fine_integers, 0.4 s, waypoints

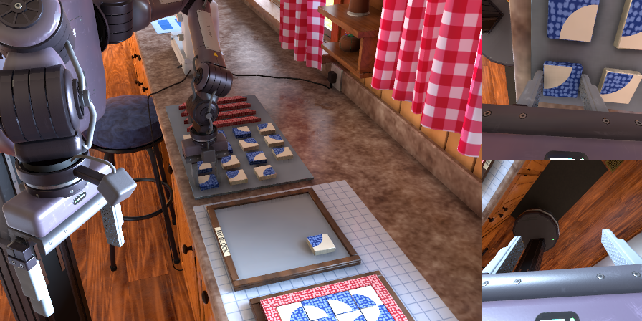R 468 -336 361, 0 0 -100, 0 -100 0, 110. L 249 307 26, 0 0 -100, 72 69 0, 49. Base. Camera 826 -625 762, -39 76 -53, 90 44 -2
46818,-33560,36067,-31408,-2,32,11000,24862,30658,2638,12267,28880,29,4868,0,0,0

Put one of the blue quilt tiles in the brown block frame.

46789,-33549,36079,-31394,-4,34,11000,26260,30391,5407,12259,28878,28,4268,-10,8,-3
